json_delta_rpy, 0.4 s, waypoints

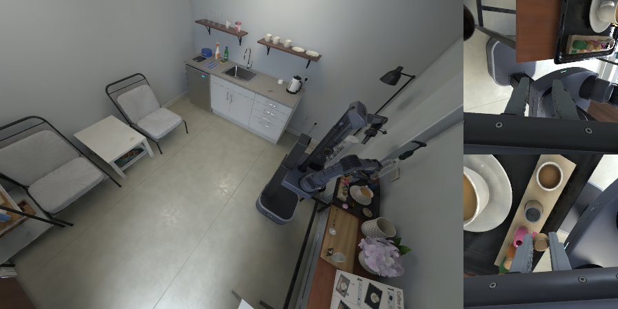R 314 -20 1143, 0 0 -100, -85 -52 0, 20. L 321 417 1215, 0 -57 -82, 0 -82 57, 31. Base. Camera -259 -1094 2167, -27 55 -79, 83 54 9

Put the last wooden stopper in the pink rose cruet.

{"right": {"position": {"x": 21.2, "y": 53.1, "z": -19.5}, "rotation": {"roll": 0.3, "pitch": -0.2, "yaw": -1.1}, "grip": 0.00}, "left": {"position": {"x": 0.0, "y": 0.5, "z": 0.0}}, "base": {"forward": 0.1, "left": 0.1, "turn_left": 0.0}}
